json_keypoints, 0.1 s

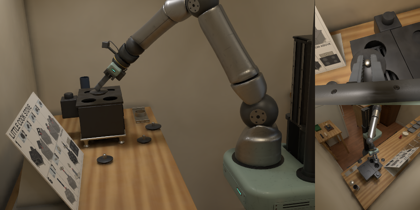R 544 -379 238, 70 -13 -70, -19 -98 -1, 12. Base. Camera 484 1094 606, -11 -95 -30, -99 13 -5
{"arm": {"points": [460.0, -363.7, 322.1, 547.2, -363.6, 238.2, 541.2, -395.2, 238.0]}, "base": [0.0, 0.0, 0.000]}

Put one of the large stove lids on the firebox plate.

{"arm": {"points": [486.2, -379.2, 313.1, 572.6, -386.7, 229.5, 568.3, -406.6, 229.3]}, "base": [0.0, 0.1, 0.000]}
